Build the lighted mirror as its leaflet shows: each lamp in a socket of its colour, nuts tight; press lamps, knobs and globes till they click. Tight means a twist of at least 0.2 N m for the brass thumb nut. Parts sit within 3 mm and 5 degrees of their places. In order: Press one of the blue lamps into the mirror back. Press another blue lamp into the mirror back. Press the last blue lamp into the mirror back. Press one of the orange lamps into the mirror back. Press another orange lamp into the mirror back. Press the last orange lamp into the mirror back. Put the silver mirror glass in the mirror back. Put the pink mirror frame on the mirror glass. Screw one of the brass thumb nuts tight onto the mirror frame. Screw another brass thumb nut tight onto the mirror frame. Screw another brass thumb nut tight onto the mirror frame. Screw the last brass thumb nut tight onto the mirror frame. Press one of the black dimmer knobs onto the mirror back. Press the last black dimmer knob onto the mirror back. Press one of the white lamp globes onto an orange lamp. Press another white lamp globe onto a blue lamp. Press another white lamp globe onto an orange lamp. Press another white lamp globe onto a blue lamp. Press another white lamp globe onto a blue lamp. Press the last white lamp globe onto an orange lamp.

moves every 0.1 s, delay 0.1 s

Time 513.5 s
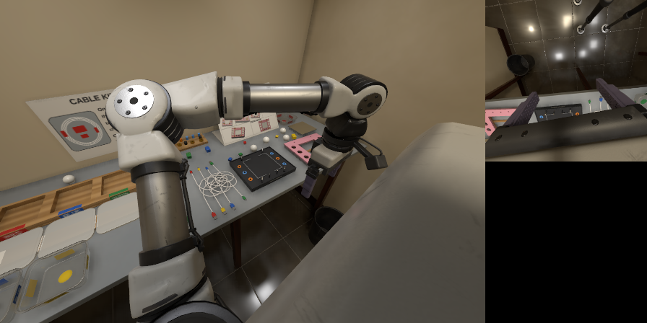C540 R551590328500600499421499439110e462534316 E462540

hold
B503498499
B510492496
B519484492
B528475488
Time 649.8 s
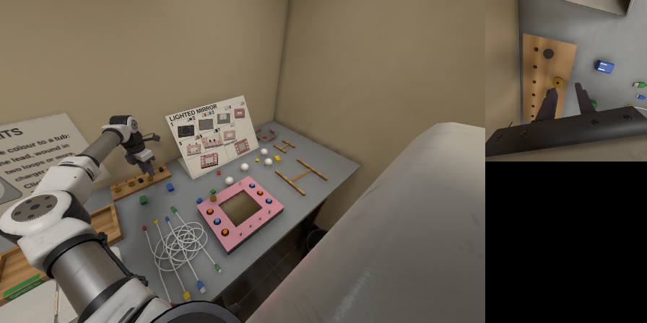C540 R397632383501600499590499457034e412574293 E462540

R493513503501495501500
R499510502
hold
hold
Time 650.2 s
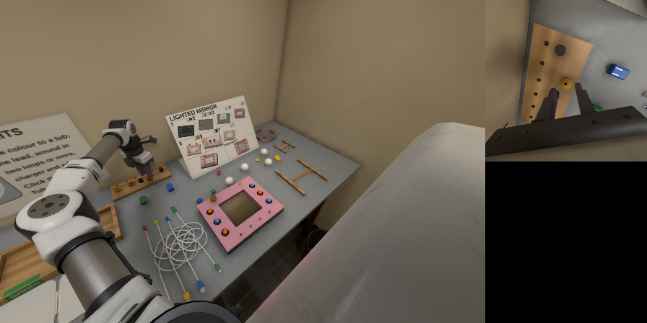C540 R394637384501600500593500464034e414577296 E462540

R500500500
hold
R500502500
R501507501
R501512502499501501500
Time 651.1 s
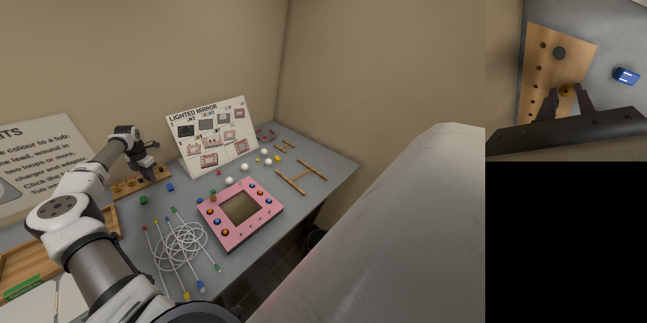C540 R395643385500600500593500463034e414580297 E462540

R500501500
hold
hold
hold
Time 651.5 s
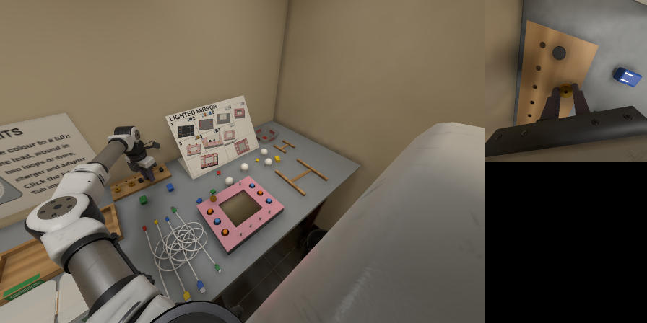C540 R395643385500600500593500463023e414580297 E462540

hold
R500494500500500500490
R500486500
R501475499
R504470498500499500500
R514474495500495500500
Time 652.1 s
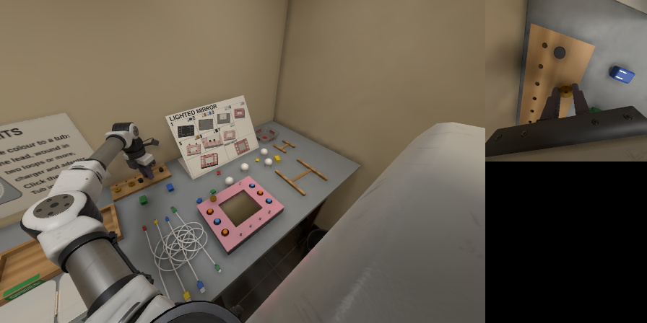C540 R395638385500600500593500463023e414577296 E462540

R526484491500490500500
R541492486500485500500
R551497483500481500500
R557499481500479499500
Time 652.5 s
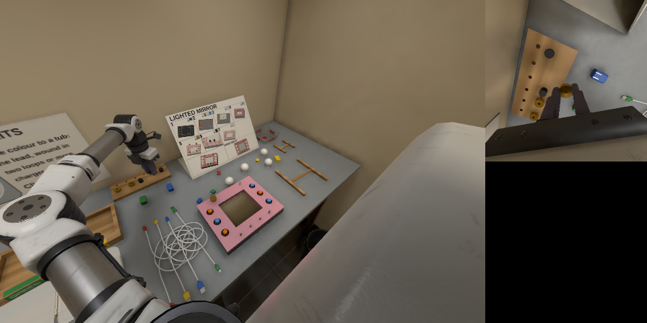C540 R405631381499600500597501475023e411572291 E462540

R558500480500479499500
R558499479500479499500e496495490
R559499479500478499500
R559499480500478499500
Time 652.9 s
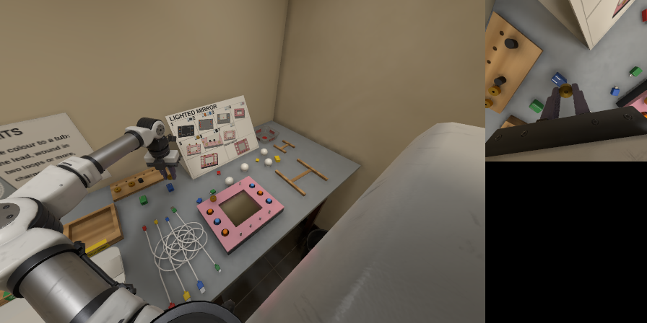C540 R428630373499600500600501505023e408568284 E462540

R559500480500478499500
R559500480499478499500
R559499480500478499500
R559499480500479499500
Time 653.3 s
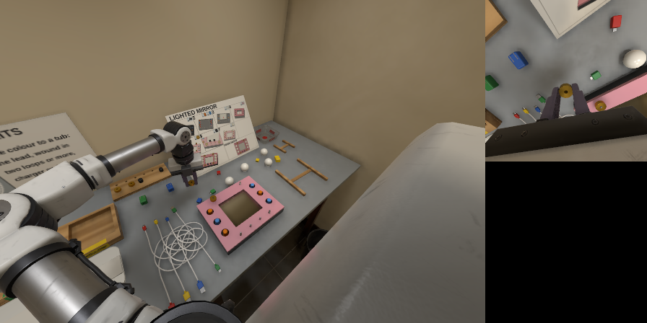C540 R452630364499600500593501535023e409564285 E462540

R559499479500479500500
R559499479500478500500
R559499479500478499500
R559499480500478499500
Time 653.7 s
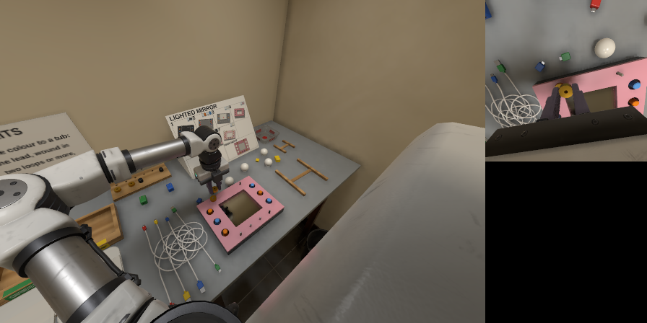C540 R476629355499600500578501562023e414559291 E462540

R559499480500478499500
R559500480500479499500e525498530
R558500479499479499500e525509533
R555500480499479499500e528507532
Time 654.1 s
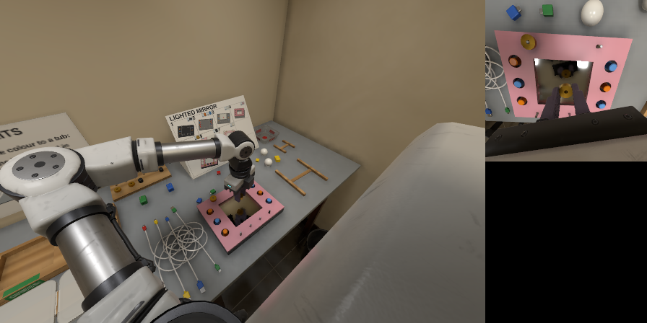C540 R501629347499600500556500583023e424555302 E462540

R550499482500481500500e531498528
R539500486500485500500
R527502491500490499500
R514505496500495499500
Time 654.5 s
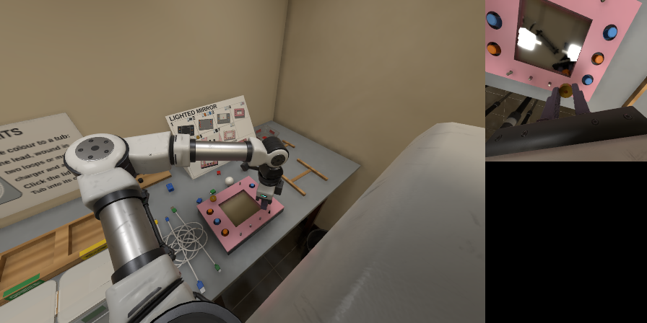C540 R521629339499600500532500595023e436556313 E462540

R505506498500498500500
R501504499
hold
hold
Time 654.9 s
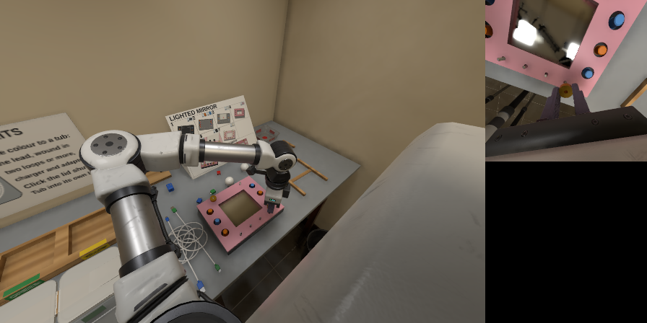C540 R525631338500600500528500596023e439556316 E462540

R499506500
R499511500
R499513500
R500511500
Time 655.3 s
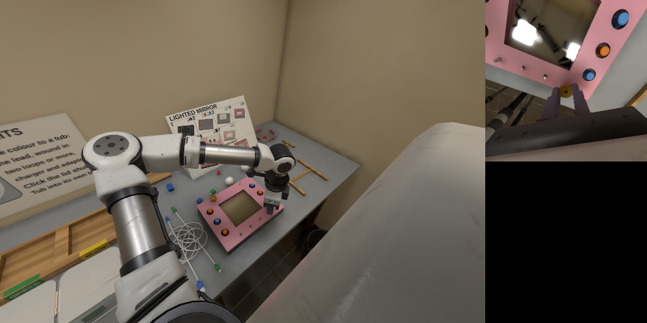C540 R524634338500600500528501596023e439557316 E462540

R499510500501500500500
R499508500
hold
R499503501500500500500
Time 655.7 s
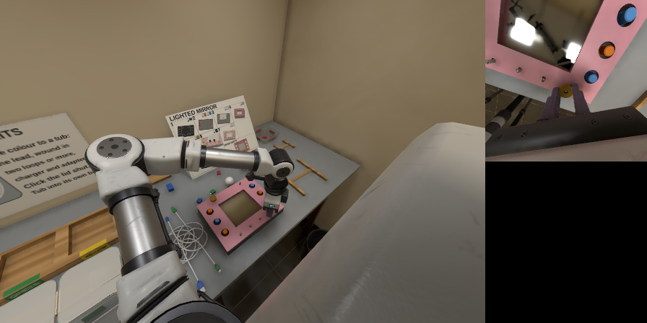C540 R524637338500600500528500596023e439558317 E462540

hold
hold
R499502501500519500500
R499501501500540500500
R499501501500554500500
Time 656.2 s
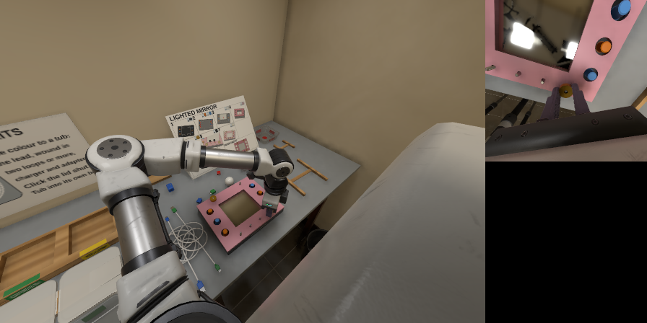C540 R524637338500600500544500590023e438559317 E462540

R499501501501559501500
R499501501501562501500
R500501501500563501500
R500501501500563500500e497515502
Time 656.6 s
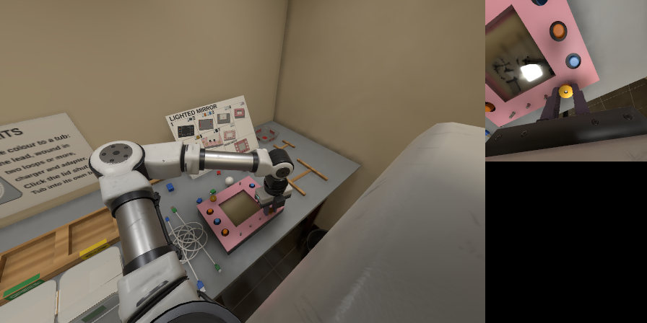C540 R524637337500600500596500528023e437563317 E462540

R500501501500563500500
R500501501500563500500
R501501501500563500500
R501501501500563500500
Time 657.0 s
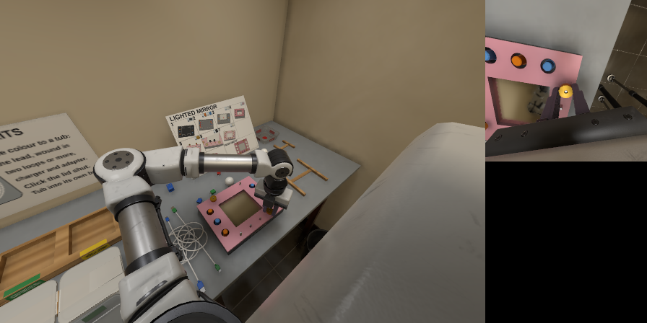C540 R524637337500600500582500443023e436568318 E462540

R501501501501563500500
R501501501501563500500
R501501501500563500500e501511502
R502501500500563501500
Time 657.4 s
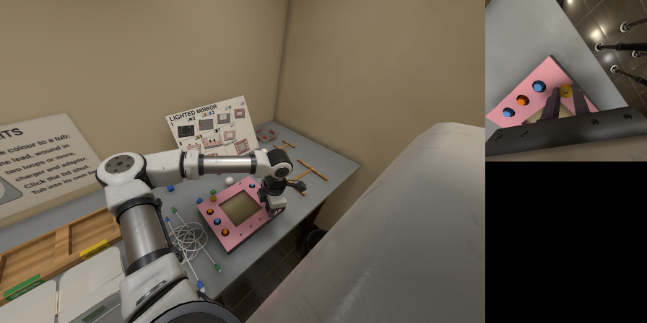C540 R524637338500600500507500400023e436571318 E462540

R502501500501563500500
R502501500500564500500
R501501499500564500500
R501501499500563500500
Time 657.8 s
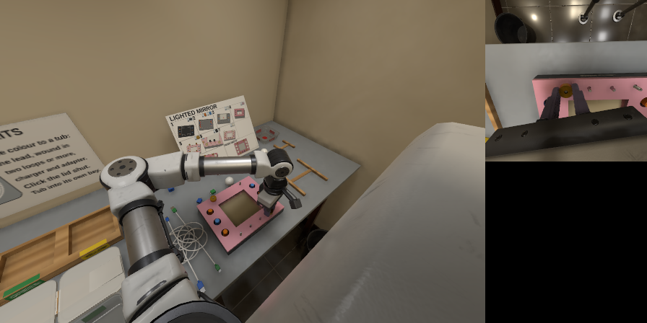C540 R524637338500600500427500432023e436574319 E462540

R501501499500563500500
R501501499500563500500e501508501
R501501499500563501500
R500501499500563501500
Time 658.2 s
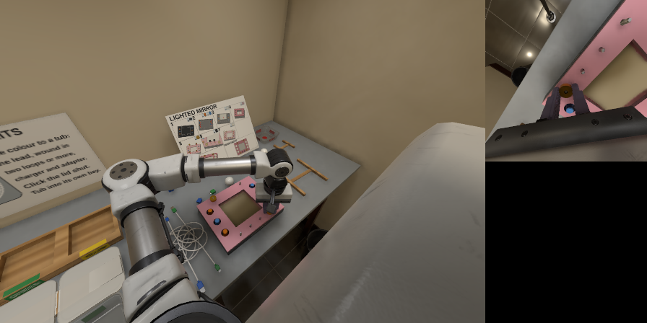C540 R524637338500600500401500513023e436576319 E462540

R500501499500562501500
R500501499500551501500
R500501499500537501514
R499501499500517500509
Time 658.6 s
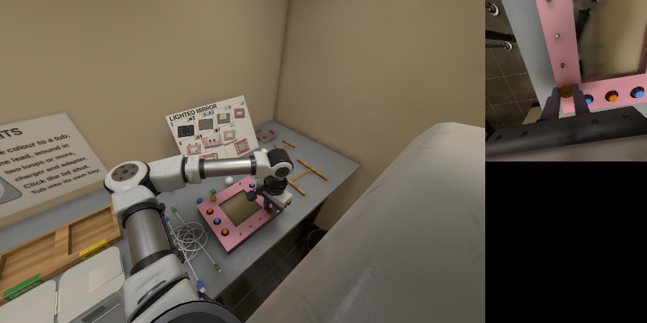C540 R524637338500600500439500579023e436578319 E462540

R499501499500497500500e500505500
R500501500500471500500e502502501
R501500500500451500500
R500500500500440500500
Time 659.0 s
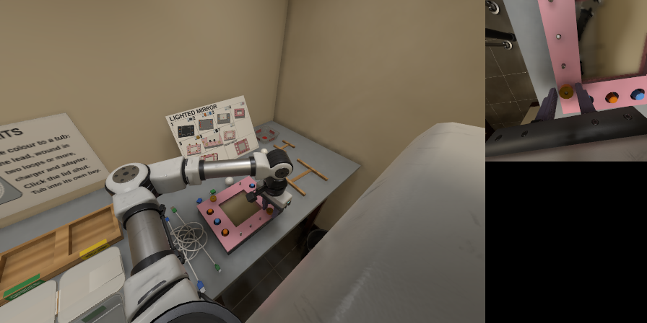C540 R524638338500600500426500567032e435579319 E462540

R499500500500438500500
R500500500500438500500
R500500500500438499500
R500500500500437499500
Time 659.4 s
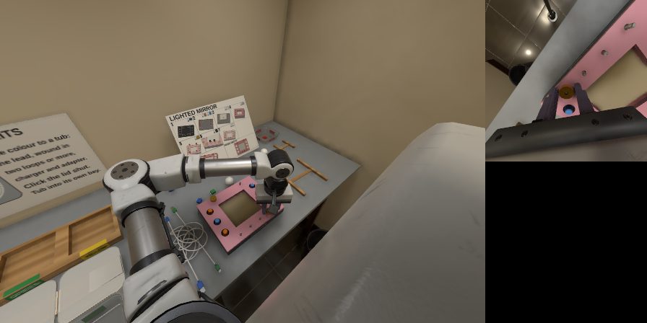C540 R524638338500600500401500486032e436576319 E462540

R500500500499437499500
R500500500499438499500
R500500500500438500500e501495500
R500500500500438500500
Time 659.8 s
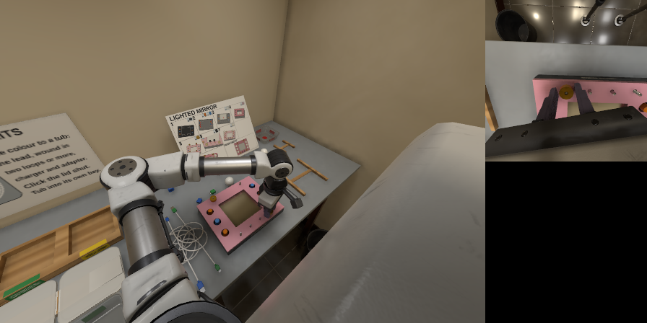C540 R524638338500600500449500414032e436574318 E462540

R500500500500438500500
R500500500500437499500
R500500500500437499500
R500500500500438500500
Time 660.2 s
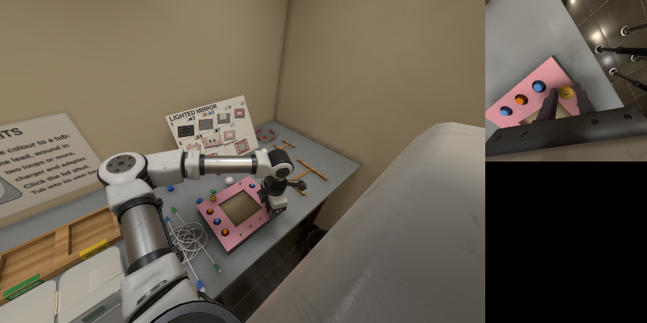C540 R524638338500600500535500406032e436571318 E462540

R500500500500438500500e501495500
R500499500500438499500
R500500500500438499500
R500500500500438500500
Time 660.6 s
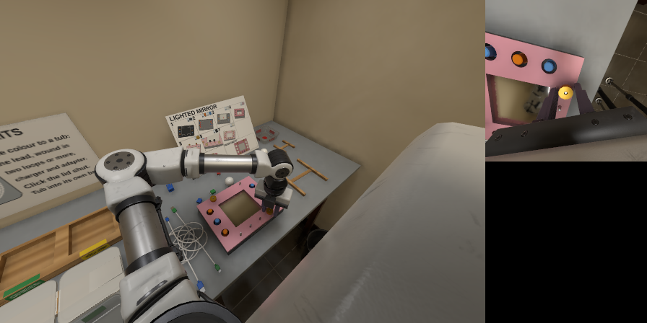C540 R524638338500600500595500468032e436568318 E462540

R500500500500437500500
R500500500500437500500
R500500500500438499500
R500500500500438499500
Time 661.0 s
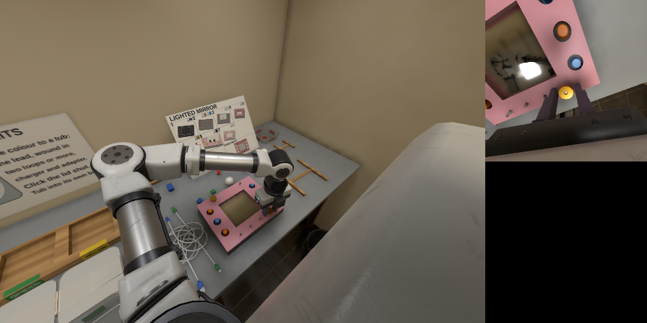C540 R524638338500600500584500553032e437564318 E462540

R500500500500441500485
R500500500500458500500
R500499500500478500500
hold
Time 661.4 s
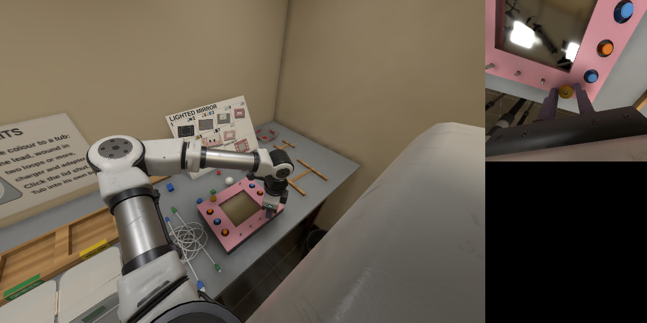C540 R524638338500600500530500595032e438559317 E462540

R500500500500498500500
hold
hold
hold
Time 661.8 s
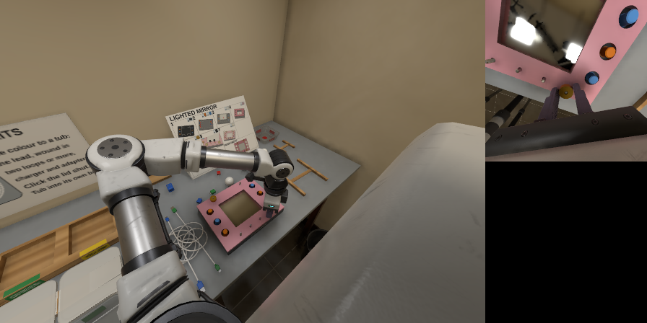C540 R524638338500600500526500597024e439559317 E462540

hold
hold
R500500500500520500500
R500500500500540500490
R500500500500552500500e498513502
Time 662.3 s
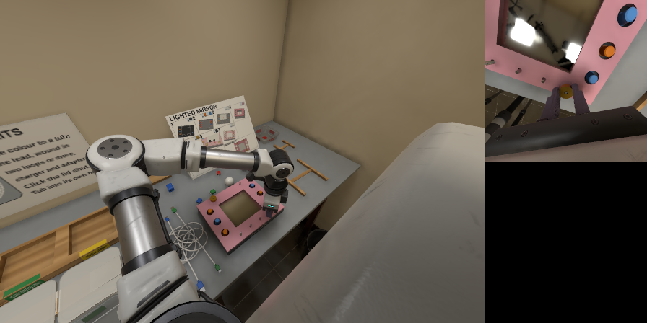C540 R524638338500600500535500594023e438559317 E462540

R500500500500555500500
R500500500500557500500
R500500500500557501500
R500500500500557501500
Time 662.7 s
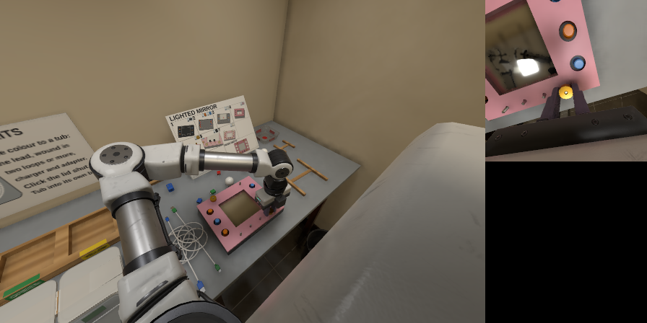C540 R524638338500600500591500542023e437564317 E462540

R500500500500557501500
R500500500500557501500
R500500500500557501500e499511502
R500500500500558500500
